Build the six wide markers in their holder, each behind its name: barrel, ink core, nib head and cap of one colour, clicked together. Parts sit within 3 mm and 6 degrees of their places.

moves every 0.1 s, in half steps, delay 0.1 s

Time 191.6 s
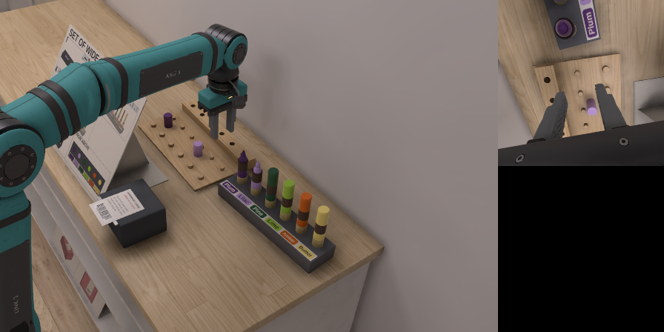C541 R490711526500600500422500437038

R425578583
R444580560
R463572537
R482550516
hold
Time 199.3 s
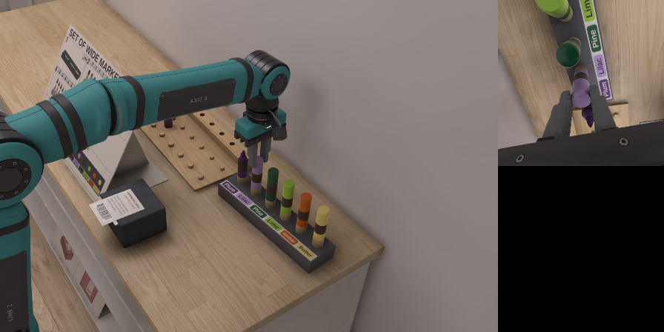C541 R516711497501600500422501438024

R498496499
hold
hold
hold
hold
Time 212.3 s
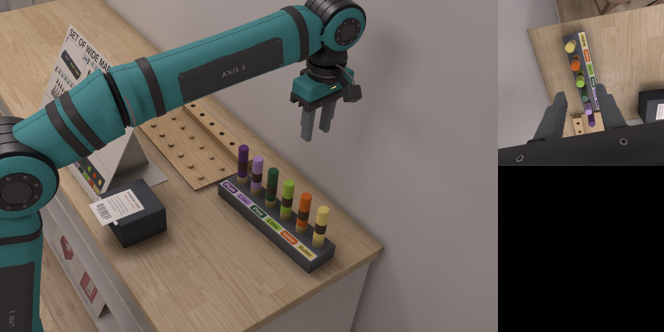C541 R539662462500600500422500437038

hold
hold
hold
hold
hold
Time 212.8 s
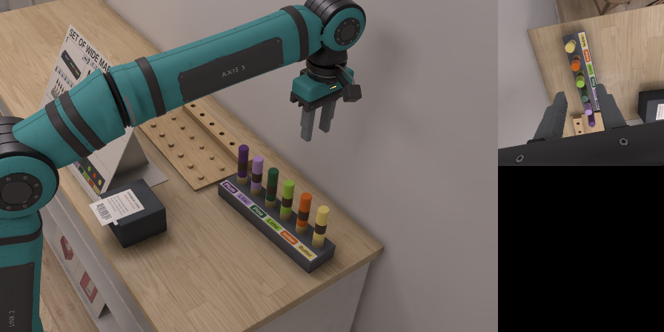C541 R539662462500600500422500437038

hold
R497496500
hold
hold
R497498500
done
